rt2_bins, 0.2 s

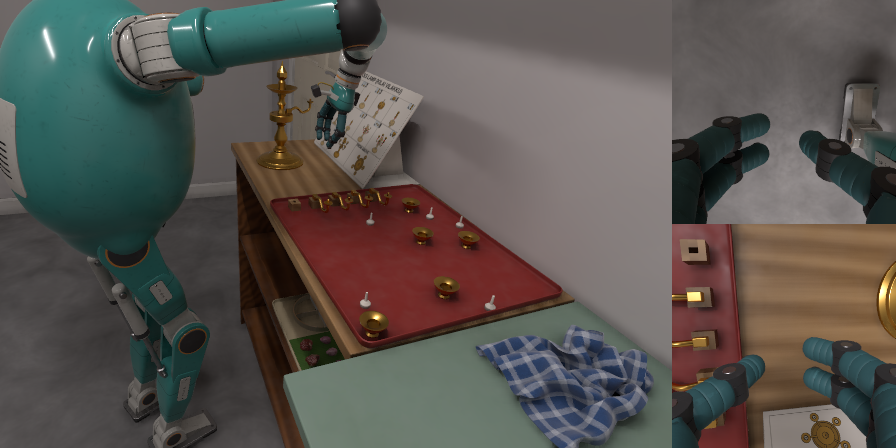R 429 -233 975, -12 23 -97, 34 92 17, 26, tips 0 -22 145, 12 21 147, -12 21 146. L 130 330 427, 1 0 -100, 0 -100 0, 20, tips 0 19 146, 12 -18 147, -12 -18 147. Base. Camera -337 -1010 1314, 64 60 -48, 71 -70 8

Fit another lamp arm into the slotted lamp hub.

0 112 111 118 128 128 186 205 128 129 128 128 128 128 128 128 128 128 128 128 128 128 128 214 128 128 128 128 128 128 128 128 128 128 128 128
